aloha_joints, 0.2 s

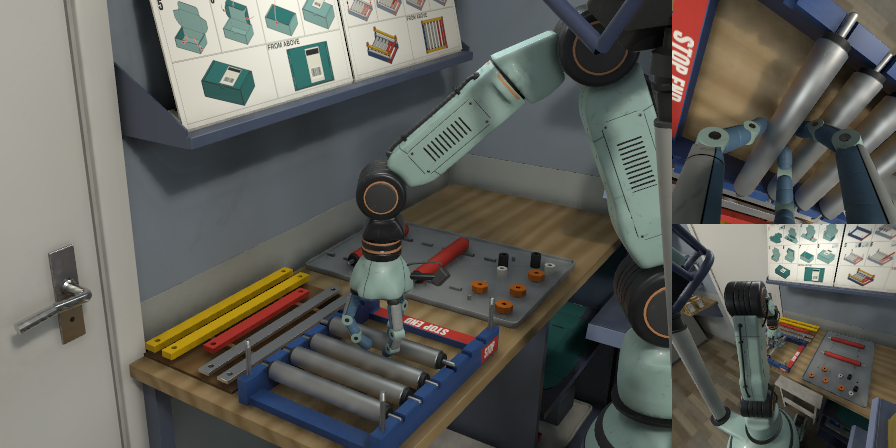R joints -18 4 119 -4 47 -59, 351 118 903, -1 1 -100, 18 98 0, 32, tips 0 -29 147, 18 11 145, -18 11 145. Torso joints 166. Base. Camera -49 1118 1527, 40 -84 -37, -90 -43 -1
[-0.316, 0.071, 2.072, -0.068, 0.827, -1.031, 0.23, 0.000, -0.029, 0.147, 0.018, 0.011, 0.145, -0.018, 0.011, 0.145, 0.166, 0.000, 0.000, 0.000]

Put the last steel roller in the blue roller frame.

[-0.317, 0.084, 2.081, -0.071, 0.804, -1.027, 0.12, 0.000, -0.016, 0.143, 0.017, 0.005, 0.144, -0.018, 0.006, 0.144, 0.166, 0.000, 0.000, 0.000]
